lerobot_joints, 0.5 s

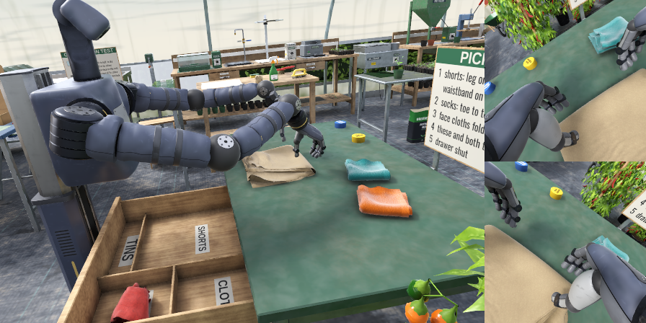R joints 71 0 -58 53 47 -68 37, 691 68 892, -13 20 -97, 97 21 -9, 46, tips 15 16 125, 21 78 126, 4 77 126, -12 78 122, -27 80 109. L joints 71 39 -64 70 70 -63 25, 690 235 893, -11 -21 -97, -99 10 9, 46, tips 15 -16 124, 21 -77 125, 4 -77 125, -13 -78 122, -28 -80 109. Torso joints 636. Base. Camera 355 -960 1317, 10 92 -38, 99 -14 -9
{"right_j1.pos": 70.7, "right_j2.pos": 0.0, "right_j3.pos": -58.1, "right_j4.pos": 53.0, "right_j5.pos": 47.2, "right_j6.pos": -68.1, "right_j7.pos": 37.3, "right_grip.pos": 48, "right_thumb_x.pos": 15.0, "right_thumb_y.pos": 15.9, "right_thumb_z.pos": 124.6, "right_index_x.pos": 20.7, "right_index_y.pos": 77.7, "right_index_z.pos": 125.8, "right_middle_x.pos": 4.0, "right_middle_y.pos": 76.9, "right_middle_z.pos": 125.6, "right_ring_x.pos": -12.4, "right_ring_y.pos": 77.9, "right_ring_z.pos": 121.9, "right_little_x.pos": -27.2, "right_little_y.pos": 79.9, "right_little_z.pos": 109.2, "left_j1.pos": 70.7, "left_j2.pos": 39.5, "left_j3.pos": -64.1, "left_j4.pos": 70.2, "left_j5.pos": 70.3, "left_j6.pos": -63.0, "left_j7.pos": 25.1, "left_grip.pos": 48, "left_thumb_x.pos": 15.3, "left_thumb_y.pos": -16.2, "left_thumb_z.pos": 124.4, "left_index_x.pos": 20.9, "left_index_y.pos": -77.2, "left_index_z.pos": 125.2, "left_middle_x.pos": 3.7, "left_middle_y.pos": -77.4, "left_middle_z.pos": 125.4, "left_ring_x.pos": -12.9, "left_ring_y.pos": -77.8, "left_ring_z.pos": 122.0, "left_little_x.pos": -27.9, "left_little_y.pos": -79.7, "left_little_z.pos": 109.0, "t1.pos": 635.9, "forward.pos": 0.0, "left.pos": 0.0, "turn_left.pos": 0.0}

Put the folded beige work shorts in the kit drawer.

{"right_j1.pos": 70.2, "right_j2.pos": -1.7, "right_j3.pos": -58.7, "right_j4.pos": 48.6, "right_j5.pos": 45.3, "right_j6.pos": -65.5, "right_j7.pos": 38.2, "right_grip.pos": 48, "right_thumb_x.pos": 15.0, "right_thumb_y.pos": 16.2, "right_thumb_z.pos": 124.5, "right_index_x.pos": 20.6, "right_index_y.pos": 77.7, "right_index_z.pos": 125.8, "right_middle_x.pos": 3.9, "right_middle_y.pos": 77.5, "right_middle_z.pos": 125.6, "right_ring_x.pos": -12.5, "right_ring_y.pos": 77.7, "right_ring_z.pos": 121.8, "right_little_x.pos": -27.2, "right_little_y.pos": 80.0, "right_little_z.pos": 109.1, "left_j1.pos": 69.2, "left_j2.pos": 38.0, "left_j3.pos": -63.9, "left_j4.pos": 66.9, "left_j5.pos": 70.3, "left_j6.pos": -60.9, "left_j7.pos": 24.0, "left_grip.pos": 48, "left_thumb_x.pos": 15.4, "left_thumb_y.pos": -16.0, "left_thumb_z.pos": 124.4, "left_index_x.pos": 20.8, "left_index_y.pos": -77.3, "left_index_z.pos": 125.2, "left_middle_x.pos": 3.8, "left_middle_y.pos": -77.8, "left_middle_z.pos": 125.3, "left_ring_x.pos": -12.8, "left_ring_y.pos": -77.8, "left_ring_z.pos": 122.0, "left_little_x.pos": -27.9, "left_little_y.pos": -79.8, "left_little_z.pos": 109.0, "t1.pos": 635.8, "forward.pos": 0.1, "left.pos": 0.0, "turn_left.pos": 0.0}
